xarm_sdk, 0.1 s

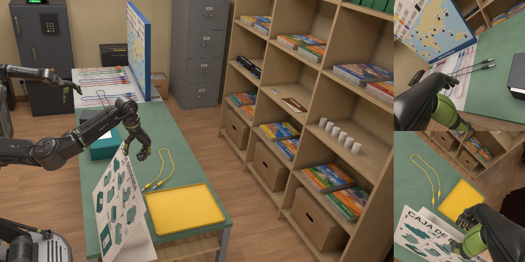R 570 -343 1139, -39 0 -92, 92 1 -39, 35, tips 15 22 124, 21 72 125, 4 72 125, -12 72 122, -28 75 110. L 382 576 968, 14 9 -99, -84 -52 -17, 96, tips 15 13 123, 21 -105 125, 4 -107 126, -13 -107 121, -28 -104 102. Base. Camera 376 -1385 1899, 34 78 -52, 93 -36 7
right.set_servo_cartesian([570.3, -342.9, 1138.6, -157.1, -0.1, 90.5])
right.set_gripper_position(314)
right.move_thumb(15.3, 21.7, 124.1)
right.move_index(21.2, 72.5, 125.3)
right.move_middle(3.9, 72.0, 125.1)
right.move_ring(-12.1, 72.5, 121.9)
right.move_little(-27.6, 75.0, 109.5)
left.set_servo_cartesian([381.8, 576.2, 968.1, -170.4, 0.2, -57.9])
left.set_gripper_position(850)
left.move_thumb(15.2, 12.6, 122.9)
left.move_index(20.8, -104.9, 124.5)
left.move_middle(3.6, -106.5, 125.6)
left.move_ring(-13.0, -106.6, 121.2)
left.move_little(-28.1, -104.1, 102.4)
base.move(0.0, 0.0, 0.0)

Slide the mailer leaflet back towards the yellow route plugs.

right.set_servo_cartesian([560.4, -344.1, 1122.6, -157.1, -0.2, 90.4])
right.set_gripper_position(313)
right.move_thumb(15.5, 21.5, 124.1)
right.move_ring(-12.2, 73.3, 121.9)
right.move_little(-27.6, 74.8, 109.5)
left.set_servo_cartesian([381.5, 575.6, 968.5, -170.4, 0.2, -57.8])
left.set_gripper_position(845)
left.move_thumb(15.6, 13.5, 122.2)
left.move_index(20.7, -105.3, 124.6)
left.move_middle(3.6, -106.7, 125.6)
left.move_ring(-12.9, -105.8, 121.9)
left.move_little(-28.0, -104.3, 102.5)
base.move(0.0, -0.1, 0.0)
